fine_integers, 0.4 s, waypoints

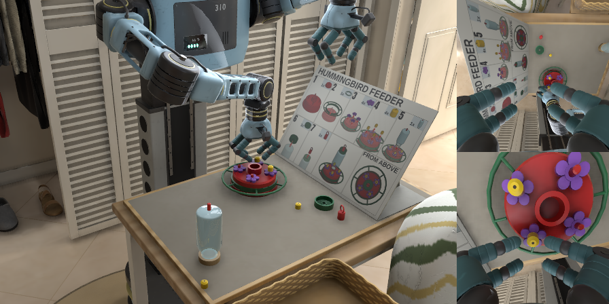R 270 64 55, 0 0 -100, -27 -96 0, 28, tips 19 -22 110, 19 22 109, -19 21 109, -19 -22 109. L 446 157 378, 0 0 -100, 0 -100 0, 45, tips 19 31 115, 19 -31 115, -19 -31 115, -19 31 115. Base. Camera 1225 -672 711, -73 50 -46, 55 83 1
26982,6429,5547,-31108,4282,-27,2819,1860,-2245,10951,1857,2194,10925,-1857,2128,10889,-1857,-2160,10876,44627,15710,37804,31407,2,-33,4545,1855,3085,11465,1857,-3080,11474,-1857,-3080,11474,-1857,3088,11472,0,0,0

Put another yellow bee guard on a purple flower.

27665,6393,7916,-31181,3806,-12,2812,1860,-2235,10951,1857,2247,10920,-1857,2198,10884,-1857,-2181,10924,44629,15696,37802,31418,3,-16,4559,1846,3148,11512,1857,-3092,11467,-1857,-3092,11467,-1857,3098,11464,-5,2,1
